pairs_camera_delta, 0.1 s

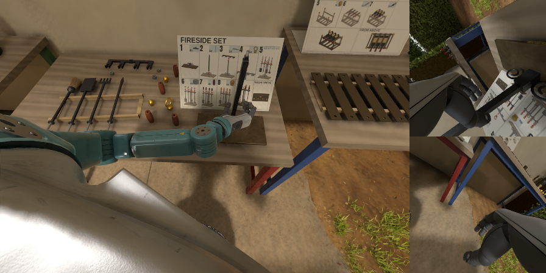R 346 616 427, 0 52 85, 55 -71 44, 50, tips 15 14 125, 21 80 125, 4 79 125. L 114 -107 590, 6 -71 70, -100 -8 1, 40, tips 15 -19 124, 22 -75 125, 4 -74 125. Base. Head 33 59. Camera 1244, 0 -52 -85

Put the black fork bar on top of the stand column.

R: position x=+0 y=+0 z=+0 grip=+1 thumb thumb_x=+0 thumb_y=+0 thumb_z=+0 index index_x=+0 index_y=+0 index_z=+0 middle middle_x=+0 middle_y=+0 middle_z=+0 | L: position x=-2 y=+22 z=-14 rotation rx=+0.1 ry=+0.0 rz=-0.1 grip=+1 thumb thumb_x=-1 thumb_y=+0 thumb_z=+0 index index_x=+0 index_y=+0 index_z=+0 middle middle_x=+0 middle_y=+0 middle_z=+0 | base forward=+0 left=+0 turn_left=+0.0
